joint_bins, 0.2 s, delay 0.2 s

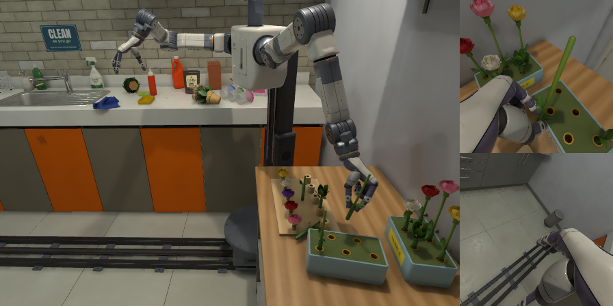R joints 91 30 -70 95 -120 93 -121, 617 -96 440, 0 0 -100, 100 0 0, 96, tips 15 -12 123, 21 106 124, 4 106 125, -13 107 122, -28 104 102. L joints -27 117 -72 95 -9 -20 -104, 135 798 158, 48 23 -84, 65 -74 17, 1, tips 16 -34 124, 16 -57 126, 7 -45 66, -10 -42 58, -22 -41 53. Torso joints 865. Camera 708 1281 670, -33 -83 -45, -92 38 -2

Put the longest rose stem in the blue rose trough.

128 128 128 128 128 128 128 255 128 128 128 128 128 128 128 128 128 128 128 128 128 128 128 122 109 146 104 123 112 114 0 129 126 128 129 131 127 128 128 127 128 127 127 128 128 128 128
